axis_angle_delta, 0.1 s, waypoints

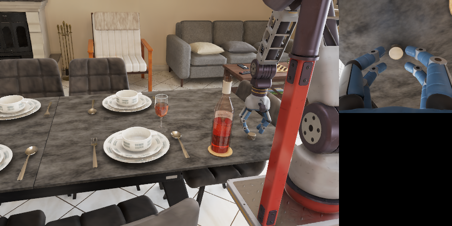R 722 -42 807, -1 0 -100, 25 97 0, 37, tips 18 -26 147, 18 27 147, -18 27 147, -18 -27 147. Base. Camera -209 543 1346, 88 -22 -42, -23 -97 3

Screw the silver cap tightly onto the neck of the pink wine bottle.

position: 0.1 -0.1 -2.9; rotation: -0.51 0.46 -0.73 0.4; gripper: 2.0; thumb: 0.0 1.0 0.0; index: 0.0 -0.9 0.0; middle: 0.0 -0.8 0.0; ring: 0.0 0.9 0.0
base: 0.0 -0.1 0.0
